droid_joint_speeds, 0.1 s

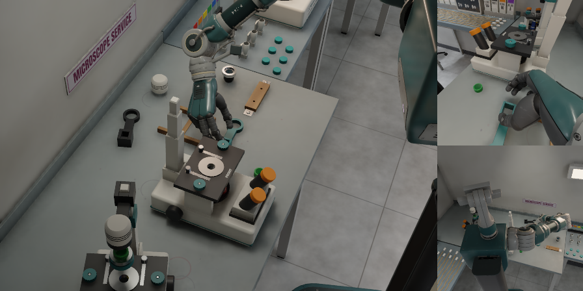R joints 63 50 -106 67 -36 62 104, 419 -216 67, -50 16 -85, 28 96 2, 47, tips 15 16 124, 24 78 126, 6 78 126, -10 40 66, -21 39 60. Torso joints 828. Base. Camera 385 862 1186, 3 -68 -73, -99 -9 5

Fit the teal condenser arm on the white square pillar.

[-0.02, -0.02, 0.01, -0.04, 0.01, 0.00, -0.02, 0.51, 0.000, 0.000, 0.000, 0.000, 0.000, 0.000, 0.000, 0.000, 0.000, 0.000, 0.000, 0.000, 0.000, 0.000, 0.000, 0.000, 0.000, 0.000, 0.00]
